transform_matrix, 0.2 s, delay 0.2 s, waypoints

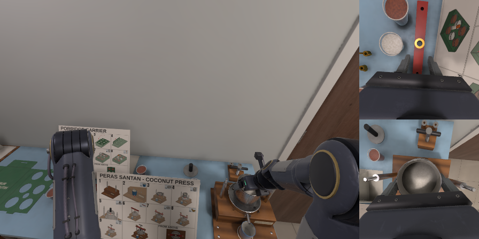R 443 -250 187, 35 6 -93, 17 -99 0, 100. L 468 568 60, -1 34 -94, 100 3 0, 47. Base. Camera 60 9 803, 80 8 -59, 10 -100 0
right matrix: 0.919 0.172 0.354 0.443 0.162 -0.985 0.059 -0.250 0.359 0.003 -0.933 0.187; gripper: 0.100
left matrix: -0.029 1.000 -0.008 0.468 0.939 0.030 0.342 0.568 0.342 0.002 -0.940 0.060; gripper: 0.047
base: 0.000 0.000 0.000

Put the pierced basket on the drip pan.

right matrix: 0.921 0.172 0.351 0.443 0.159 -0.985 0.065 -0.250 0.357 -0.004 -0.934 0.159; gripper: 0.090
left matrix: -0.023 1.000 -0.009 0.468 0.940 0.025 0.340 0.568 0.341 -0.001 -0.940 0.060
base: 0.001 0.000 0.000
